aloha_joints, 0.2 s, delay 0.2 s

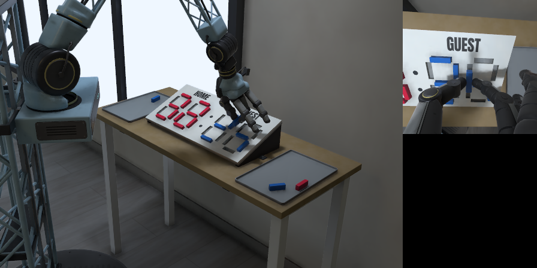R joints -33 34 -21 121 60 18 14, 661 181 129, 26 15 -95, 58 -81 3, 10, tips 0 -19 176, 30 110 167, 0 14 178, -30 111 168. Torso joints 523. Base. Camera 331 -1405 822, 11 90 -43, 99 -12 1
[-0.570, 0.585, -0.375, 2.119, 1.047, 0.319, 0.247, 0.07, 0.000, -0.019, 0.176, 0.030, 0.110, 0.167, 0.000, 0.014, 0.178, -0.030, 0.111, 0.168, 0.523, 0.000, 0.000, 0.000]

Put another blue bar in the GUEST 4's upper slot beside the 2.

[-0.528, 0.618, -0.318, 2.107, 1.119, 0.280, 0.178, 0.00, 0.000, -0.016, 0.175, 0.030, 0.110, 0.167, 0.000, 0.009, 0.177, -0.030, 0.111, 0.168, 0.523, 0.000, 0.000, 0.000]
